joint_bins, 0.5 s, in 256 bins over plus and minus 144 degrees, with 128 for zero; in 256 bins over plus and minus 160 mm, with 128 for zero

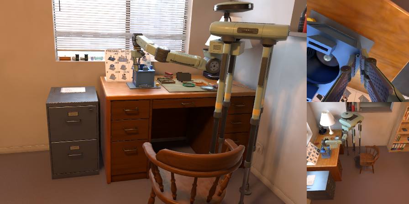R joints -42 100 79 77 83 103 165, 813 29 165, 0 0 -100, 37 93 0, 7. Torso joints 603. Base. Camera -252 1900 576, 41 -86 -31, -89 -45 5

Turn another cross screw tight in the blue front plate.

128 128 128 128 128 128 123 48 128 128 128 128
